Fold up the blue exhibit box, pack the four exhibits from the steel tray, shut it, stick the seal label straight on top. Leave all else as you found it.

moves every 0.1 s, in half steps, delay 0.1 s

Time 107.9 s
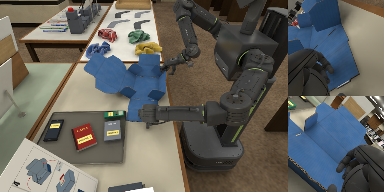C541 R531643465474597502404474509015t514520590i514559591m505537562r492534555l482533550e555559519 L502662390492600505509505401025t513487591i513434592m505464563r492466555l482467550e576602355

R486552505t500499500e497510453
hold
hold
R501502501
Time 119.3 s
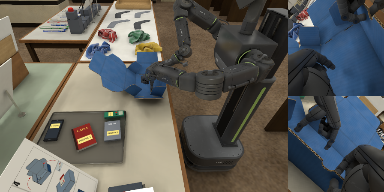C541 R528649476481598498402480493000t515531590i516542591m505538552r492536547l482535543e557560534 L506658455499600502533502406052t512505605i513417605m505464563r492466555l482467550e558594376

R501500501
L503508500
Lt500499500
hold
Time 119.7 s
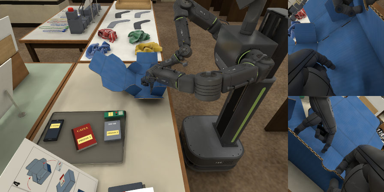C541 R528649476480598498402480493000t515531590i516542591m505538552r492536547l482535543e557560534 L506659455499600502533502406052t512505604i513417605m505464563r492466555l482467550e557595377

hold
Rt500507497i501494497
Rt500500501i500499500 Lt500498500
Rt500499500i500501500
Rt500498500i500502500
Rt500498499i500503500 L501506499
Rt500497499i500503500
